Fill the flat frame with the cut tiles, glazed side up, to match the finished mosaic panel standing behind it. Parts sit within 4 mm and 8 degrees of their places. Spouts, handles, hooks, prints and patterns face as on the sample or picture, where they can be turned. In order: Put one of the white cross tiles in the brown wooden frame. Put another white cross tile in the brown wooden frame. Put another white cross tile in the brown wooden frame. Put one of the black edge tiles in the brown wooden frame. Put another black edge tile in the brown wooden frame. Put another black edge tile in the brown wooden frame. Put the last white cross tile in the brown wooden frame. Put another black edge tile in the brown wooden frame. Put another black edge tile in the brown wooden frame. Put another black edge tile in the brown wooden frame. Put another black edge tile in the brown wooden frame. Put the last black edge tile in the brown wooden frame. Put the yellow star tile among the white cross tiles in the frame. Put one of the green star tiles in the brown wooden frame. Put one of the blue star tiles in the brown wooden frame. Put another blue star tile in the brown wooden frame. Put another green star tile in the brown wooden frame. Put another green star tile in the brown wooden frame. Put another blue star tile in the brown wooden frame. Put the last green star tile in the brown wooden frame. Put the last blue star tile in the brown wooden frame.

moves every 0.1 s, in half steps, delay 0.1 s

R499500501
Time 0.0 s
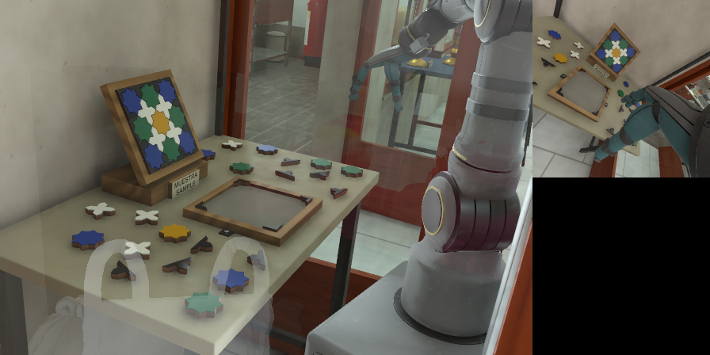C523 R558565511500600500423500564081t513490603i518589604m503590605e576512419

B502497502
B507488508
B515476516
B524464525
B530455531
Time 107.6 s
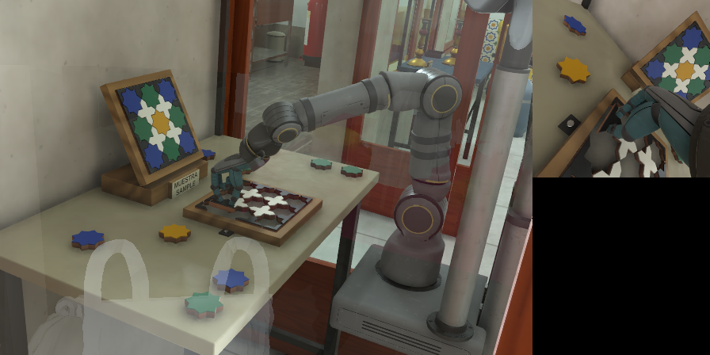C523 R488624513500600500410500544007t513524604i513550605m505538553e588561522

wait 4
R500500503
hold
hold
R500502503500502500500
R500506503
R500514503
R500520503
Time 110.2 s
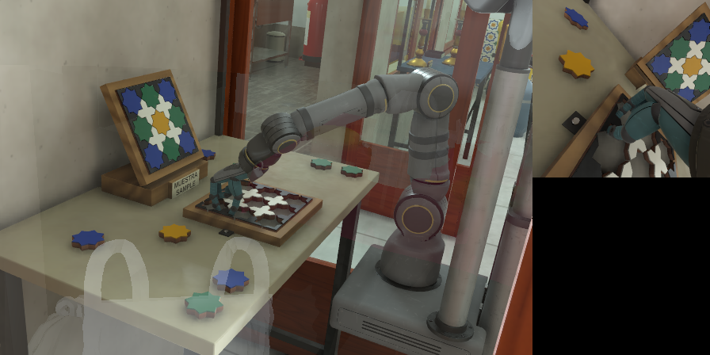C523 R488629514500600500411499545011t513522604i513552605m505538553e586561523

R500480503t500485500i500517500m500499506
R496468499499498499500t500483500i500519500m500500505
R475458477499490499500t500487500i500514500m500500505
R447456454500482497500t500493500m500500504
R422468428501472499500
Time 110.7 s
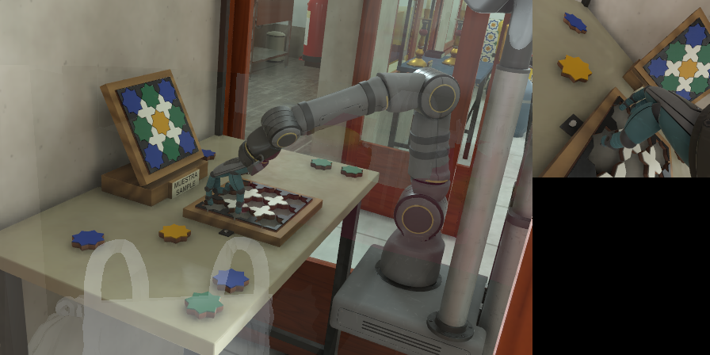C523 R488625513500600500410500544040t513504605i513574606m505537559e587561523

R406484416500466500500
R404504412499464501500
R409522419499466501500
R432534438499476501500e417538508
R459538462499484501500m500500501
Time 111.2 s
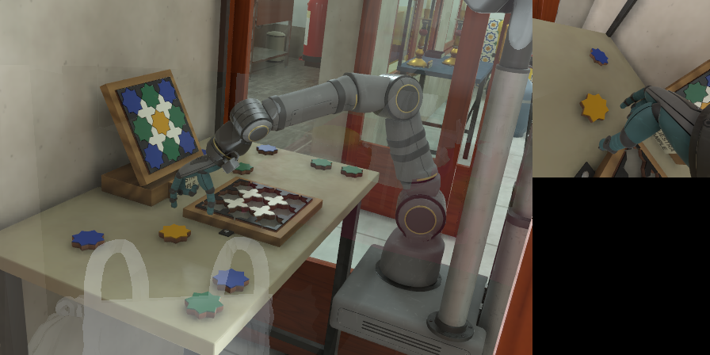C523 R471622498501600500403501525043t513501605i513577606m505537562e568566526

R481532482
R491520495
R497512497
hold
hold
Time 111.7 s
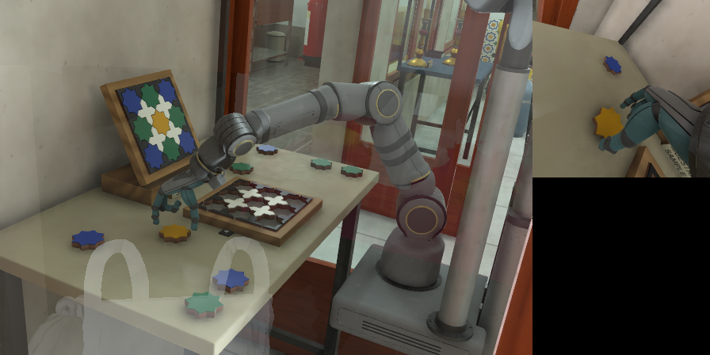C523 R466628492500600500402500518043t513501605i513577606m505537563e561570527

hold
R500498503
hold
R500504503t500504500i500496500
R501512501
R501520501t500504500
R501520501t500504500i500496500
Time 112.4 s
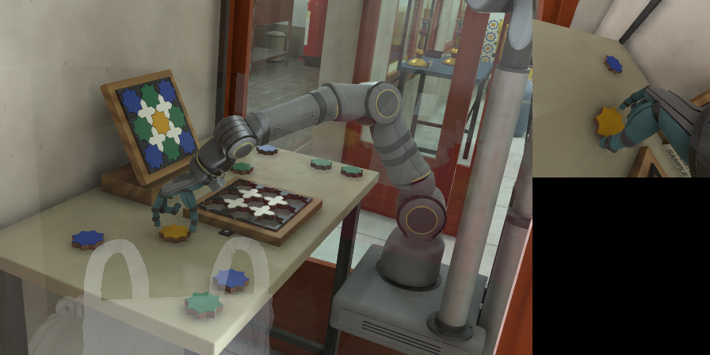C523 R466630492500600500402500518039t513504605i513574606m505537563e561570527

R501514501t500504500i500496500
R501508501501500501500
Rt500503500i500496500
Rt500503500i500496500
Rt500503500i500496500
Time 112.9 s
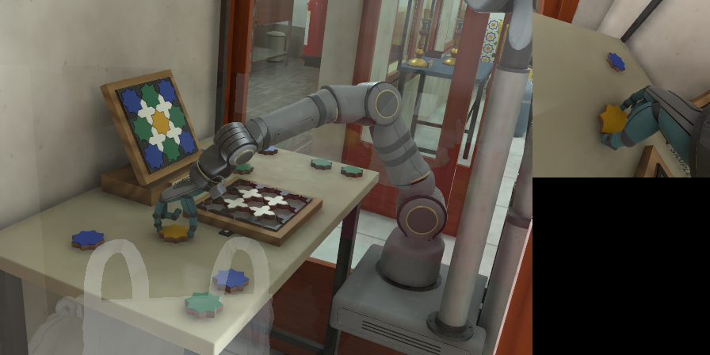C523 R466632492500600500402500518032t513508605i513569606m505537563e561570526

Rt499500500i500499500
R500490503t500504500i500496500m500500499
R500472503t500508499i500492499m500500497
R510452512
R529434527500498500500t501509499i501491499m500500497
R554436550499496499500t501509499m500500497
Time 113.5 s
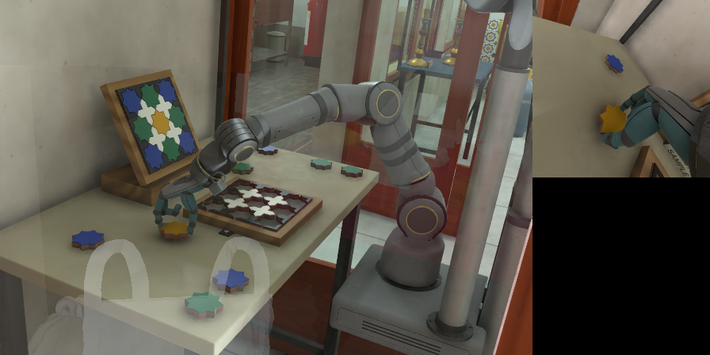C523 R466629493499600501402499518030t513510604i513567605m505537560e561570526

R576448571499494499500
R593468585500492500500m500500497
R601484591500492500500
R606494595500492500500
R604500596501492499500m500500498
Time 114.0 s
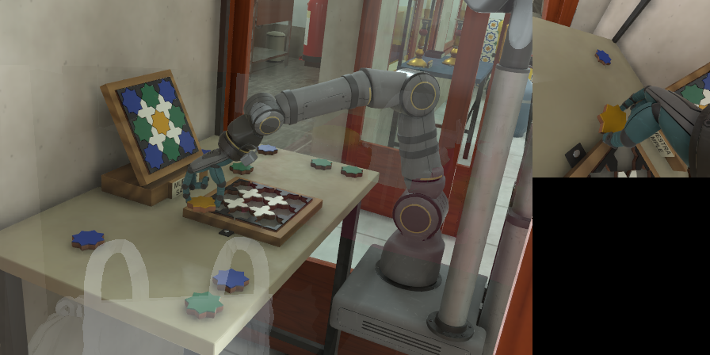C523 R480620505499600500401499514029t513510604i513567605m505537556e581562525

R602502596501492499500
R599506594500492500500
R584512577m500500498
R562520557499496499500
R537522534
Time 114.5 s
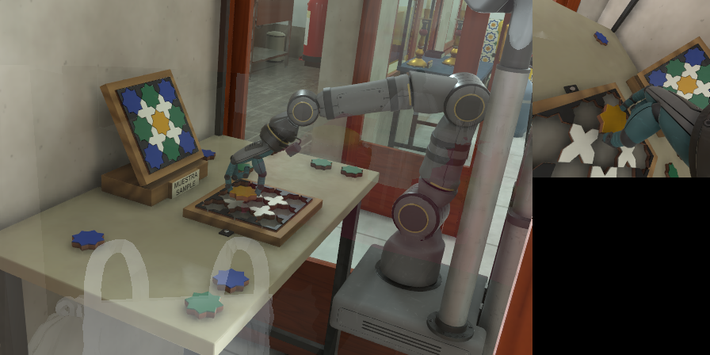C523 R499621523499600500400499508029t513510604i513567605m505537554e603562515

R519518518
R509510511
R503504506
hold
hold
